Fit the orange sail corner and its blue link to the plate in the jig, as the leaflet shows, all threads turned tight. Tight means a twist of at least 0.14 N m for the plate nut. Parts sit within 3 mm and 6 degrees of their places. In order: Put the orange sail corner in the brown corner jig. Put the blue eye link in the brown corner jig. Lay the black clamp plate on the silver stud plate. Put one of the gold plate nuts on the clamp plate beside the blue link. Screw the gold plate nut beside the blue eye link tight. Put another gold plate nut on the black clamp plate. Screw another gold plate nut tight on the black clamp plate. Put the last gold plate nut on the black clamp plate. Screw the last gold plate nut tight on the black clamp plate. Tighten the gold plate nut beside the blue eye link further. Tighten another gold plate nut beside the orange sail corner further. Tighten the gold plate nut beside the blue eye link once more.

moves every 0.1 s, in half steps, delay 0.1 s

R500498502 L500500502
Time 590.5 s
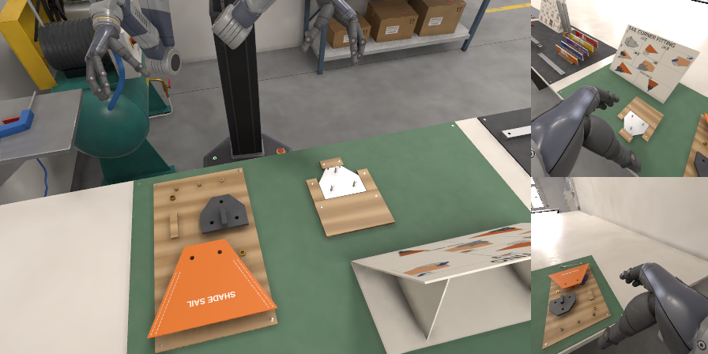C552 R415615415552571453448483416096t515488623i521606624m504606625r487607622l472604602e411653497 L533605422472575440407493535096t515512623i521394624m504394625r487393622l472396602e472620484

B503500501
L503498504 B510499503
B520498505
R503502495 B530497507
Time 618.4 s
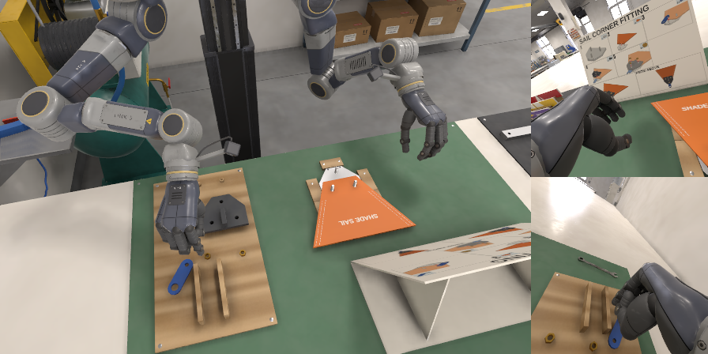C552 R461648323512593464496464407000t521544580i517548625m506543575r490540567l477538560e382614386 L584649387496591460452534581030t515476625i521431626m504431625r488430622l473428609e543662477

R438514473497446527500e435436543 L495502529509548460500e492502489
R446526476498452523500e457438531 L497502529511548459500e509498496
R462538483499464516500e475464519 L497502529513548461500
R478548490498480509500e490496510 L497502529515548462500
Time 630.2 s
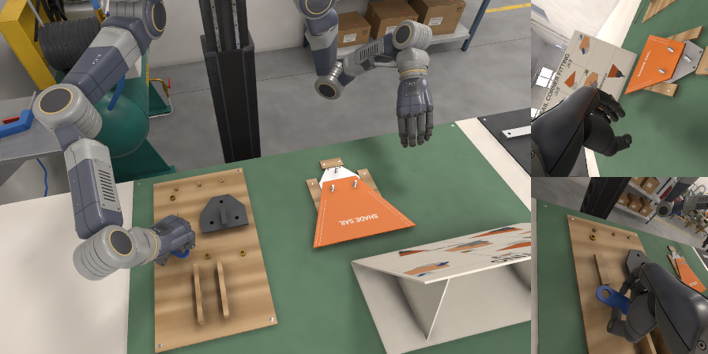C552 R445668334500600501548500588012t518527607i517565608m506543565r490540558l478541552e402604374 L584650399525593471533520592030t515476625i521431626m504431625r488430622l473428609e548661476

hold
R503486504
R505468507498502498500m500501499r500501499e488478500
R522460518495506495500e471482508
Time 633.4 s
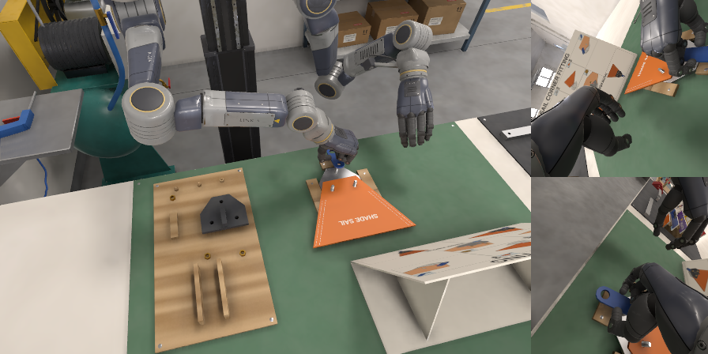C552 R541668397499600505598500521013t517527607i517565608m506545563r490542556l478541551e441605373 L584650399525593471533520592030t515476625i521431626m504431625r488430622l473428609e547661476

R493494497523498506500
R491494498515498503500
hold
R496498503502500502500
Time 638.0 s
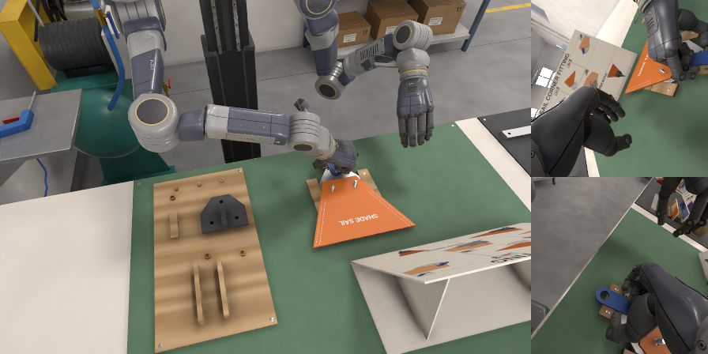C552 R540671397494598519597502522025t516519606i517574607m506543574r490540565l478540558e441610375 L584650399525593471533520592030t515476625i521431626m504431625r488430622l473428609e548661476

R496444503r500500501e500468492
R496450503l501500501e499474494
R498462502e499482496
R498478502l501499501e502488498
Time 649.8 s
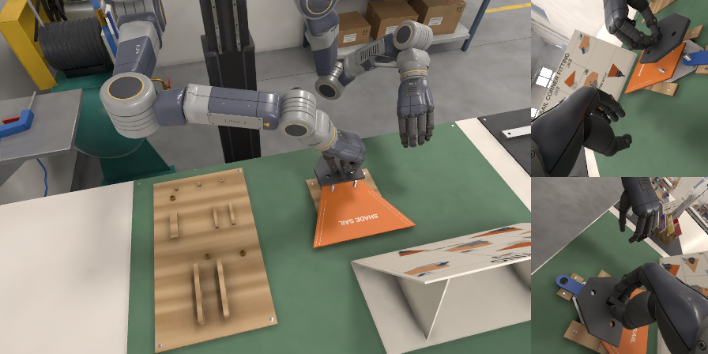C552 R543655380500600504598499521007t515535624i524557625m506557625r490542556l478542551e440598372 L584650399525593471533520592030t515476625i521431626m504431625r488430622l473428609e547661475

R511534504
R496520501500500500500
R494504501
hold
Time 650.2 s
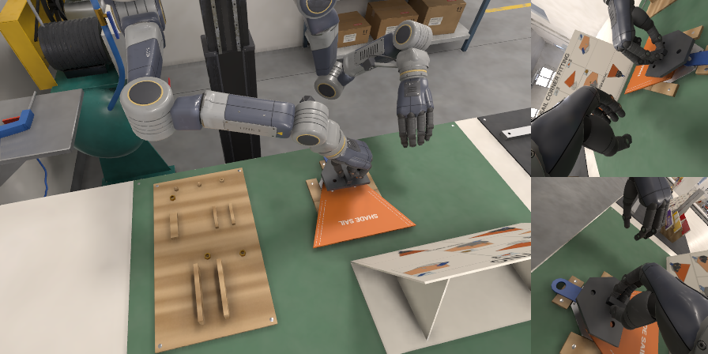C552 R544660380500600505598499521007t515535624i524557625m506557625r490542556l478542551e443601373 L584650399525593471533520592030t515476625i521431626m504431625r488430622l473428609e547661475

R498498502
hold
hold
hold
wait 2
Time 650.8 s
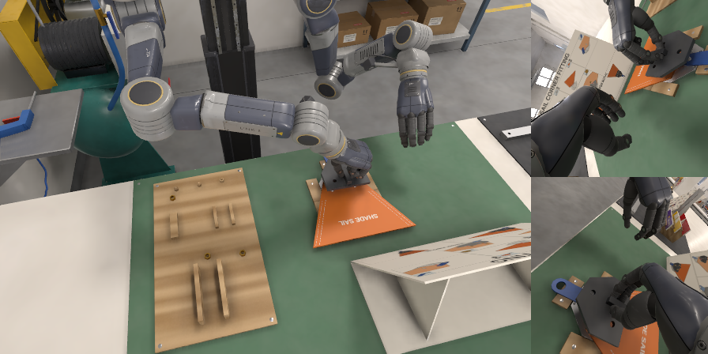C552 R544660380500600505598499521007t515535624i524557625m506557625r490542556l478542551e443601373 L584650399525593471533520592030t515476625i521431626m504431625r488430622l473428609e547661475

R496496501
hold
R496496503
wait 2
R494504501500502498500
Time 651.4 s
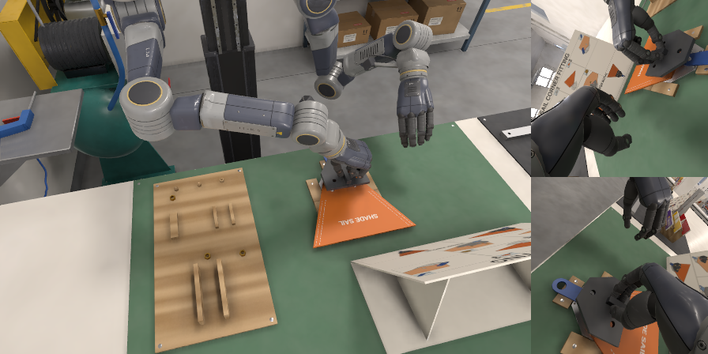C552 R544660380500600505598499521007t515535624i524557625m506557625r490542556l478542551e442601373 L584650399525593471533520592030t515476625i521431626m504431625r488430622l473428609e547661475

R494508501499502496500
R494510501499500496500
R496510501
R496510501500500498500
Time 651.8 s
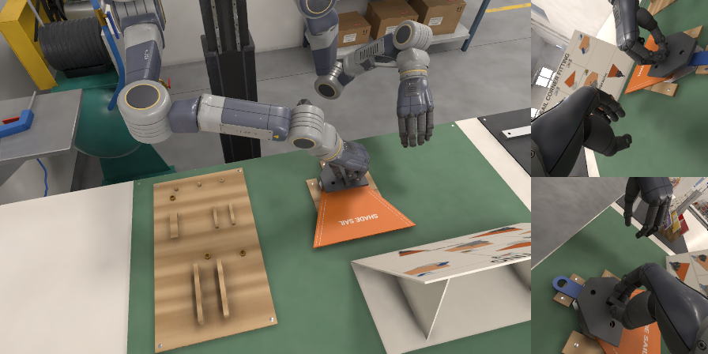C552 R544662380502600504598497521007t515535624i524557625m506557625r490542556l478542551e441602373 L584650399525593471533520592030t515476625i521431626m504431625r488430622l473428609e547661475

R498508502
R498504502
hold
hold
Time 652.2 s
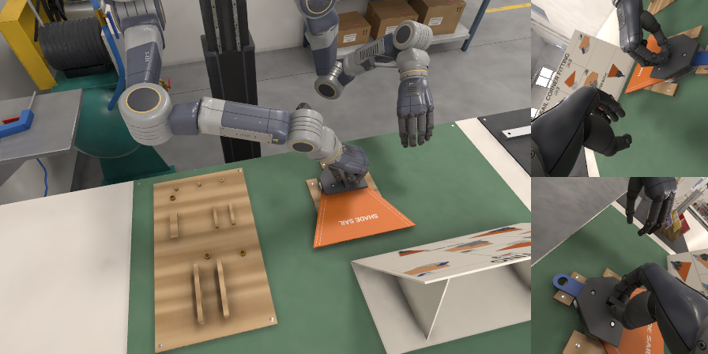C552 R544664380503600504598497521007t515535624i524557625m506557625r490542556l478542551e440604373 L584650399525593471533520592030t515476625i521431626m504431625r488430622l473428609e547661475

R496502503
R496508503
R496510501
R498508500
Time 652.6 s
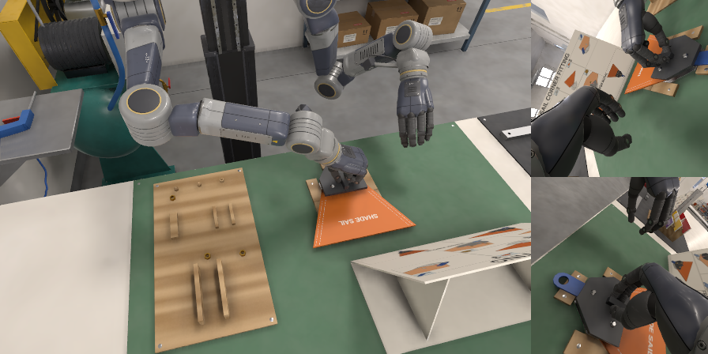C552 R544665380503600504598497521007t515535624i524557625m506557625r490542556l478542551e440605373 L584650399525593471533520592030t515476625i521431626m504431625r488430622l473428609e547661475

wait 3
R496498503t501507498i499495499m500497499
Rt500499500i500499500m500499500
Rt500499500i500502500m500502500
Rt500498500i500503500m500503500
Rt500497500i500504500m500504500
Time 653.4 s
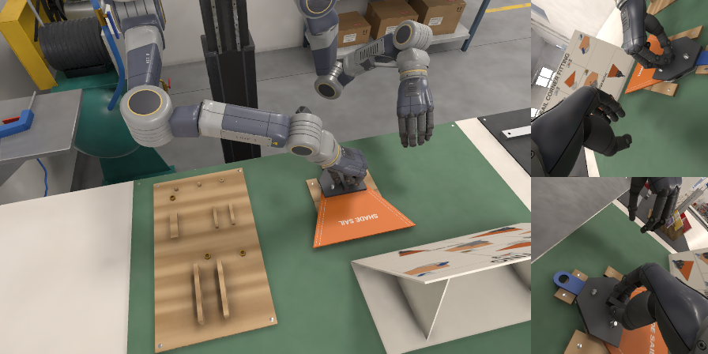C552 R544666380503600504598496521011t515533624i524558626m506558625r490542556l478542551e440606373 L584650399525593471533520592030t515476625i521431626m504431625r488430622l473428609e547661475

Ri500503500m500503500
Ri500504500m500503500r500499502l500499501
Rm500503500l500498504
R498490502r500499506l500499503
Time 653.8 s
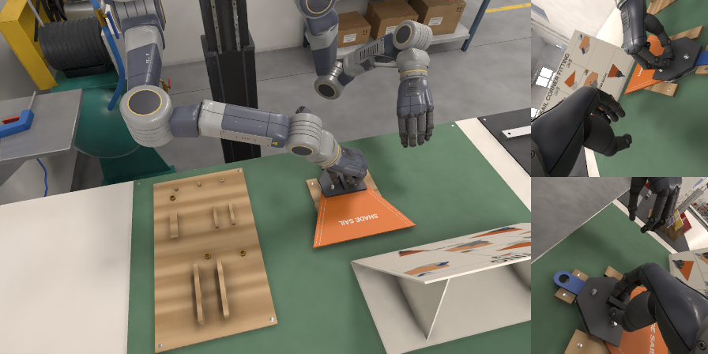C552 R544666380503600504598497521017t515530624i524562626m506562625r490541557l478541552e440606373 L584650399525593471533520592030t515476625i521431626m504431625r488430622l473428609e547661475

R498474502e501480496
R498456500r500499503l501500502
R498444500r500499503
R498444502r500500502l500500502
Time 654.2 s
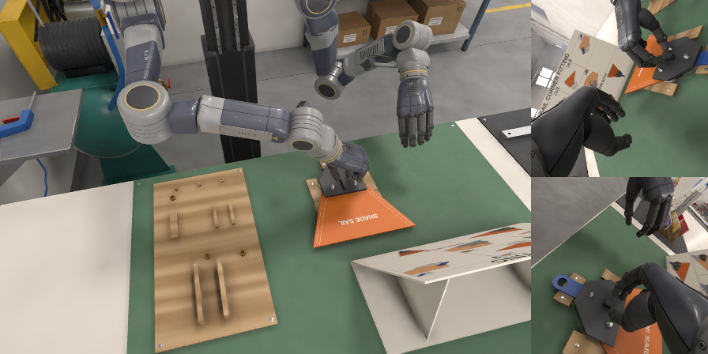C552 R544660380503600504598497521019t515530624i524564626m506564625r490540562l478540555e440600372 L584650399525593471533520592030t515476625i521431626m504431625r488430622l473428609e547661475

R496454503r500500502l500500502
R496470503r500500502
Rr500500502l500500502
hold
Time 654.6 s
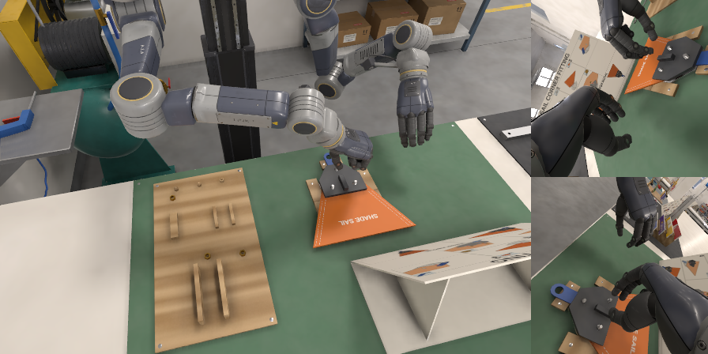C552 R544651380503600504598496521019t515530624i524564626m506564625r490540565l478540558e440597372 L584650399525593471533520592030t515476625i521431626m504431625r488430622l473428609e547661475

hold
Rl501499501
Ri500501500
Rt500495501i499507501m500497498
Rt500483503i498520503m499485486
Rt500469502i496532501m499479468
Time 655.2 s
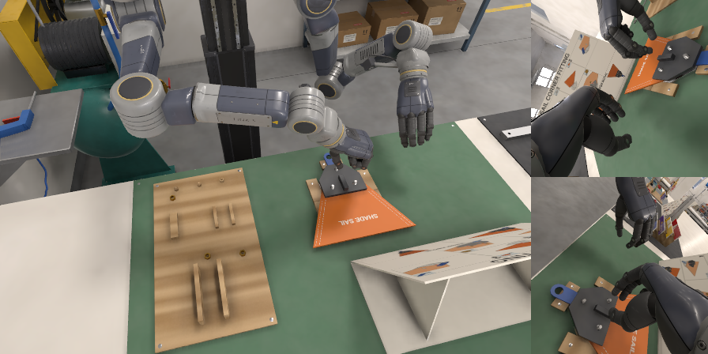C552 R544651380503600504598497521022t515528624i524568626m506562624r490540566l479539559e440598372 L584650399525593471533520592030t515476625i521431626m504431625r488430622l473428609e547661475

Rt501466499i494533497m500486460
Rt500473496i494523495m501494465
Ri495511496m501500481
Rm501499492
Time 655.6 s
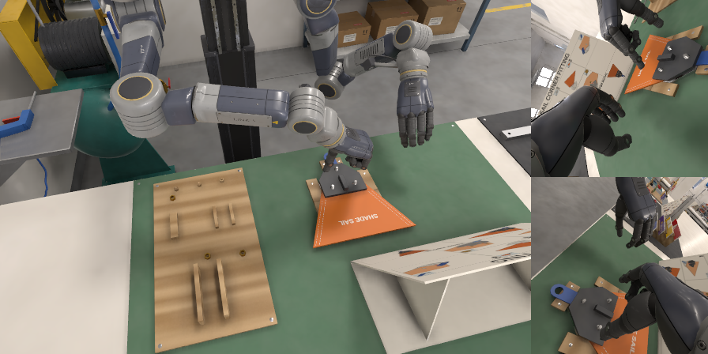C552 R544651380503600504598497521066t515492624i517602625m506544580r490540566l479539559e440598372 L584650399525593471533520592030t515476625i521431626m504431625r488430622l473428609e547661475

Rm500500497
hold
Ri500503499m500500499
hold
hold
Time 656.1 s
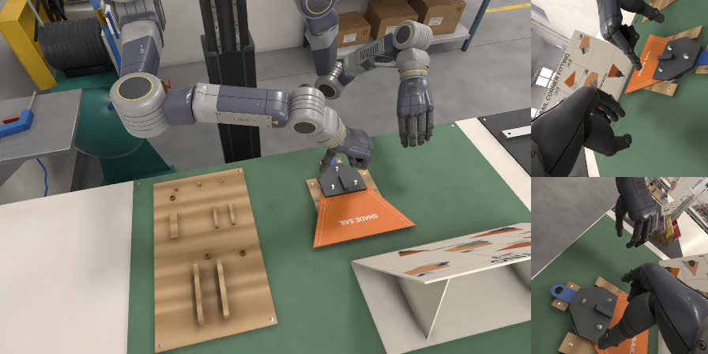C552 R544651380503600504598497521071t515488623i515603624m506544574r490540566l479539559e440598372 L584650399525593471533520592030t515476625i521431626m504431625r488430622l473428609e547661475

hold
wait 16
R480498500495504497500t501507502i500498501e477486494
R459496500493508495500t501516501i500489501
R438496498490514492500t501516500i500488501
